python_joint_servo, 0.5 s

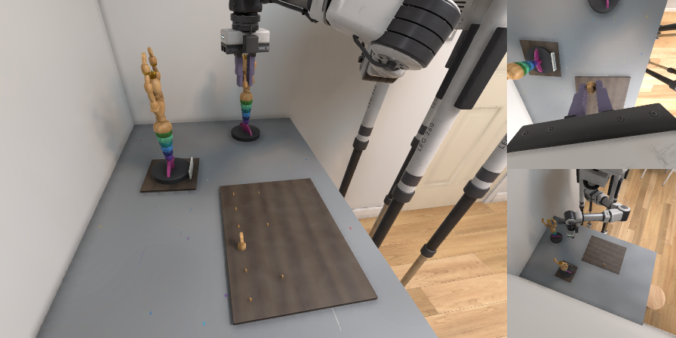R joints -68 106 71 117 67 98 18, 636 37 291, 0 0 -100, -95 -31 0, 18. Torso joints 675. Base. Camera 679 697 495, -9 -79 -60, -100 9 3
arm.servo_j([-1.182, 1.854, 1.241, 2.045, 1.165, 1.719, 0.313])
arm.gripper.move(0.018)
torso.move(0.675)
base.move(0.000, 0.000, 0.000)

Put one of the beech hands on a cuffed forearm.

arm.servo_j([-0.953, 2.006, 1.157, 1.986, 0.997, 1.730, 0.039])
arm.gripper.move(0.011)
